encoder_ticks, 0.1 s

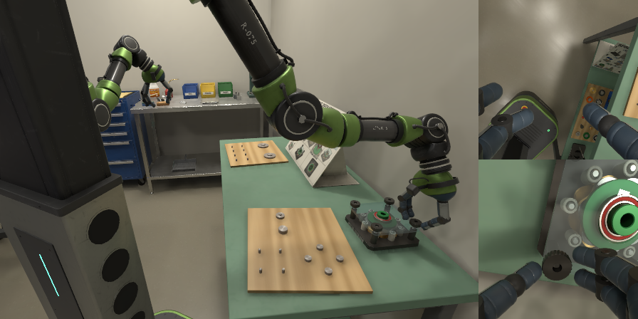R joints 56 25 60 -33 -77 -100, 352 -691 82, 8 9 -99, 63 76 11, 28, tips 0 -23 145, 12 21 147, -12 21 146. L joints 17 5 124 37 -97 127, 512 279 307, 18 3 -98, 66 -75 10, 57, tips 0 31 145, 12 -57 147, -12 -29 147. Torso joints 825. Base. Camera -345 -508 515, 82 40 -41, 42 -91 -3
2681,2328,2731,1674,1177,907,28,0,-23,145,12,21,147,-12,21,146,2243,2102,3457,2474,946,3491,57,0,31,145,12,-57,147,-12,-29,147,825,0,0,2048

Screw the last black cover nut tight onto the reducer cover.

2697,2280,2801,1776,1350,536,28,0,-24,145,12,22,147,-12,23,146,2243,2102,3457,2474,946,3491,57,0,31,145,12,-57,147,-12,-30,147,825,0,0,2048
